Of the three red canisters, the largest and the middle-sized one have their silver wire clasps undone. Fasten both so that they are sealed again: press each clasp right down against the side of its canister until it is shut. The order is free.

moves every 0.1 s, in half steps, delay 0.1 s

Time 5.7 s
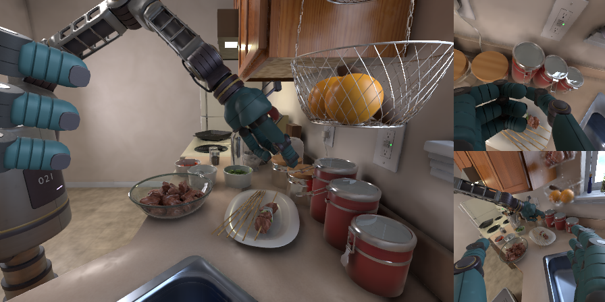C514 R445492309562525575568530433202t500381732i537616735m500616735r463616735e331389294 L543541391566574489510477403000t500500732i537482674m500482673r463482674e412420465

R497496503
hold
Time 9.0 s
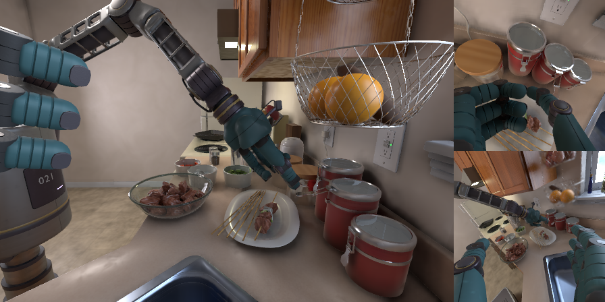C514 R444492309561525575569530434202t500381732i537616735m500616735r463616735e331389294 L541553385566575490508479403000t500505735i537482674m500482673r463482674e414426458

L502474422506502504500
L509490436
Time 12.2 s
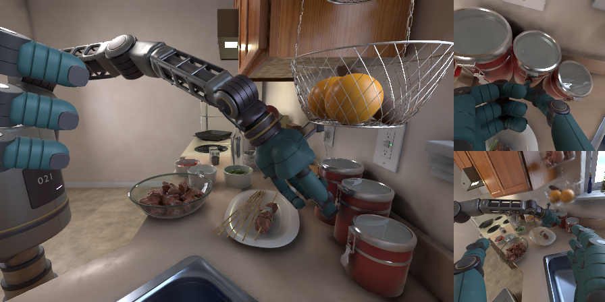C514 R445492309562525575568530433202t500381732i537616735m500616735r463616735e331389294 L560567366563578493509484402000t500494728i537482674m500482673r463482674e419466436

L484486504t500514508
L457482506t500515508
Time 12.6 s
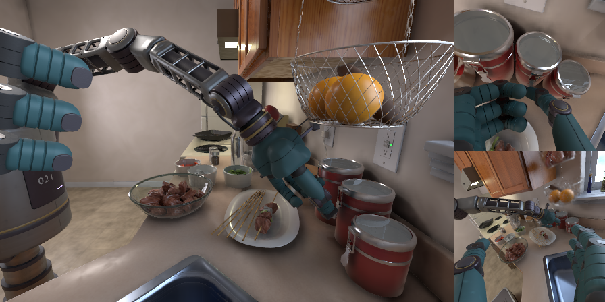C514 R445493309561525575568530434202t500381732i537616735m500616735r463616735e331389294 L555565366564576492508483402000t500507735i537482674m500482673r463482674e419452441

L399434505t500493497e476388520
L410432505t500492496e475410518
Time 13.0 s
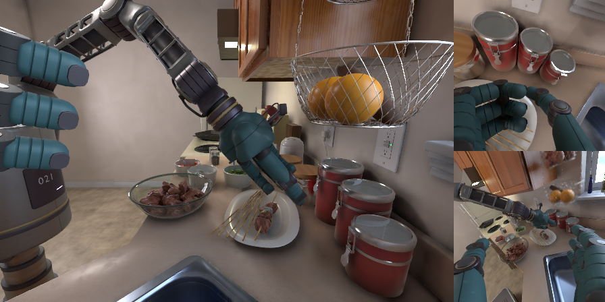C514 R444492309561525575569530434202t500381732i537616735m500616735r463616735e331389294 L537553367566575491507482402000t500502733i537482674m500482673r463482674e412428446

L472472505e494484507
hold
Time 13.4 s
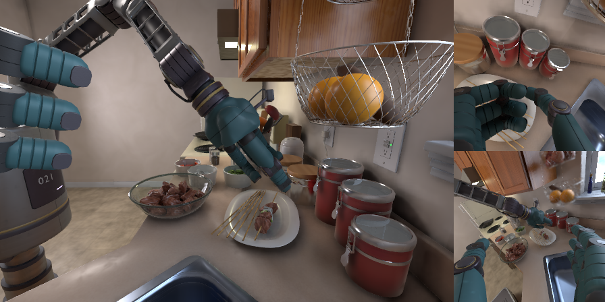C514 R445492309561525575568530434202t500381732i537616735m500616735r463616735e331389294 L532549367565576492507483402000t500501732i537482674m500482673r463482674e411425447

hold
L494494502
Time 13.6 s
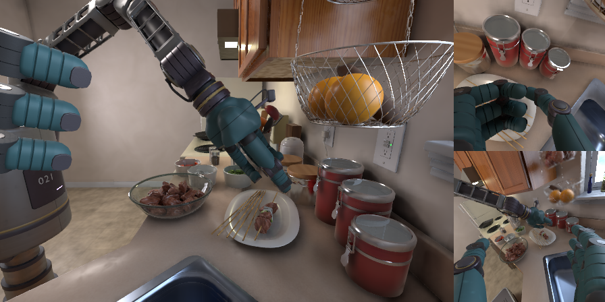C514 R445493309562525575568530433202t500381732i537616735m500616735r463616735e331389295 L532549367564576492508483402000t500501732i537482674m500482673r463482674e411425447

L494494502
L494494500
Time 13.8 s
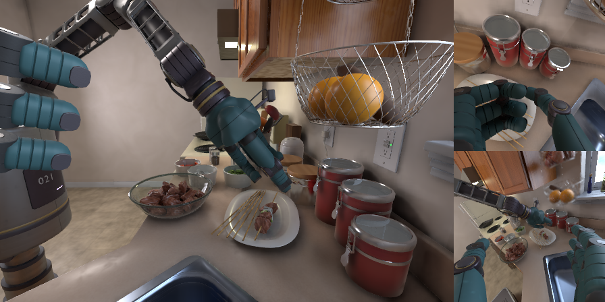C514 R445492309562525575568530433202t500381732i537616735m500616735r463616735e331389295 L532549367564576492508483402000t500501732i537482674m500482673r463482674e411425447

hold
hold
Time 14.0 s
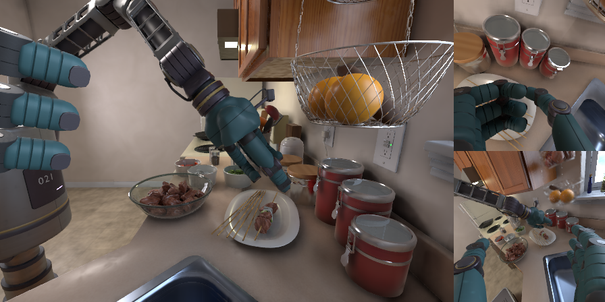C514 R445492309562525575568530433202t500381732i537616735m500616735r463616735e331389295 L531549367564576492508483402000t500501732i537482674m500482673r463482674e411425447

hold
Lt500503501i500499503m500500504r500499503
Lt500526508i500490526m500490527r500490526
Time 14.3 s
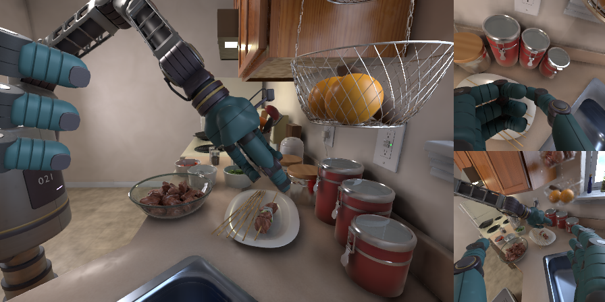C514 R445492309562525575568530433202t500381732i537616735m500616735r463616735e331389295 L531548367564576492508483402000t500501733i537482674m500482673r463482674e411425447

Lt500563512i500456555m500456555r500456555
Lt500582506i500419554m500419554r500419554
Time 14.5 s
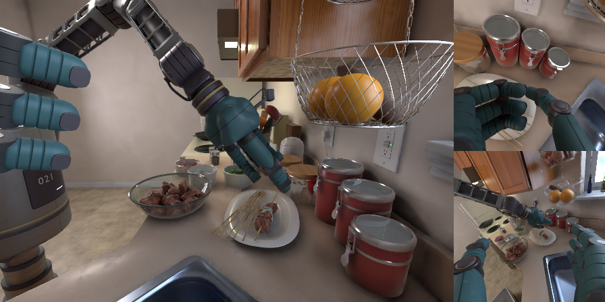C514 R445492309562525575568530433202t500381732i537616735m500616735r463616735e331389295 L531548367564576492508483402010t500515738i537476693m500476693r463476693e411425447

Lt500587494i500423530m500423530r500423530
Lt500562489
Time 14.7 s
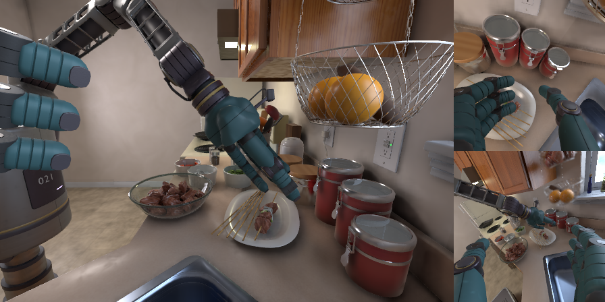C514 R445492309562525575568530433202t500381732i537616735m500616735r463616735e331389295 L531549367564576492508483402121t500568744i537419736m500419736r463419736e411425447

Lt500536490i500485499m500485499r500485499
Lt500517493i500489498m500489498r500489498
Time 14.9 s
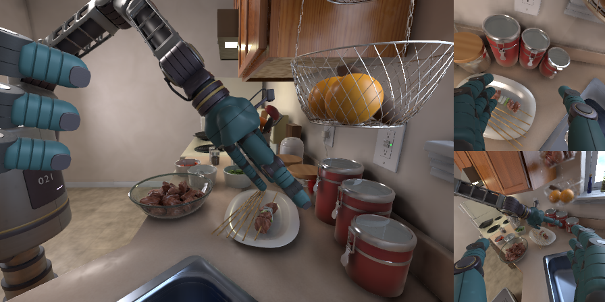C514 R445492309562525575568530433202t500381732i537616735m500616735r463616735e331389295 L531548367564576492508483402188t500609737i537392736m500392737r463392736e411425447

hold
hold
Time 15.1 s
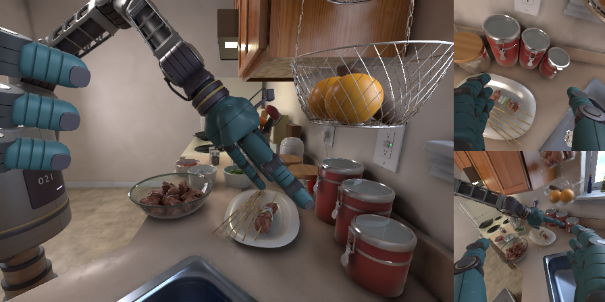C514 R445492309562525575568530433202t500381732i537616735m500616735r463616735e331389295 L531548367564576492508483402202t500617733i537386735m500386736r463386735e411425447

hold
hold
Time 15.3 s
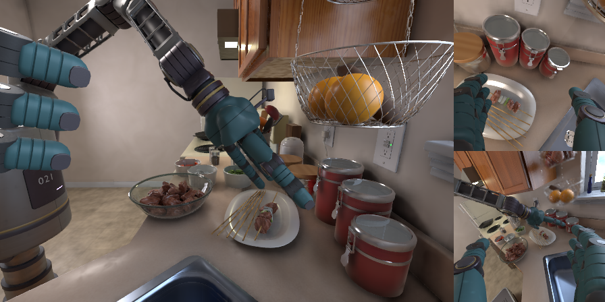C514 R445492309562525575568530433202t500381732i537616735m500616735r463616735e331389295 L531548367564576492508483402202t500619732i537383735m500383735r463383735e411425447

hold
hold
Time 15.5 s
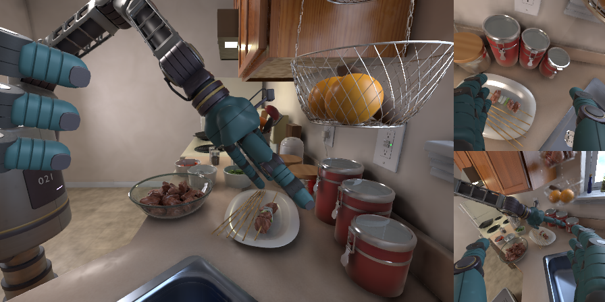C514 R445492309562525575568530433202t500381732i537616735m500616735r463616735e331389295 L531548367564576492508483402202t500620732i537383735m500383735r463383735e411425447

hold
hold
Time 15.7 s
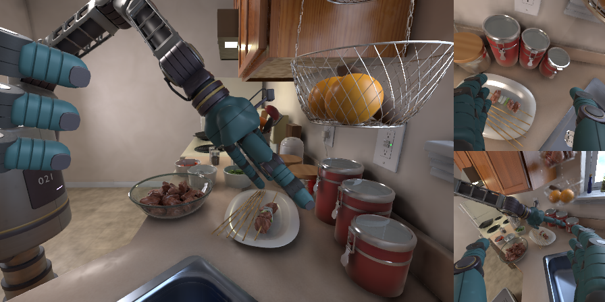C514 R445492309562525575568530433202t500381732i537616735m500616735r463616735e331389295 L531548367564576492508483402202t500620732i537383735m500383735r463383735e411425447

hold
hold
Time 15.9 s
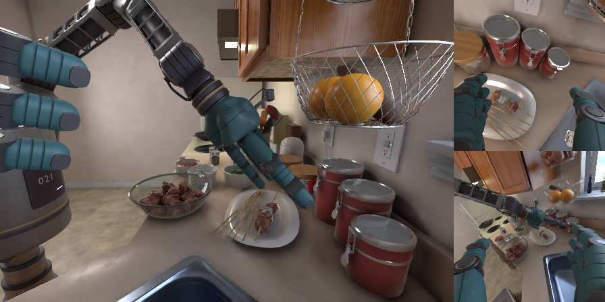C514 R445492309562525575568530433202t500381732i537616735m500616735r463616735e331389295 L531548367564576492508483402202t500620732i537383735m500383735r463383735e411425447

hold
hold
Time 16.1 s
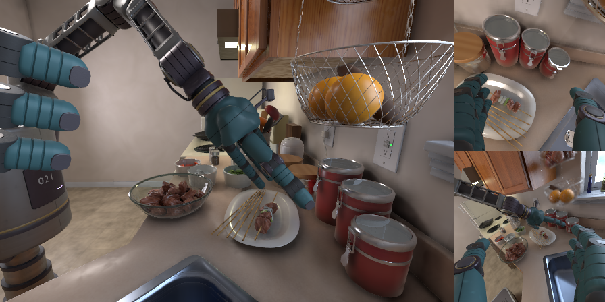C514 R445492309562525575568530433202t500381732i537616735m500616735r463616735e331389295 L531548367564576492508483402202t500620732i537383735m500383735r463383735e411425447

done
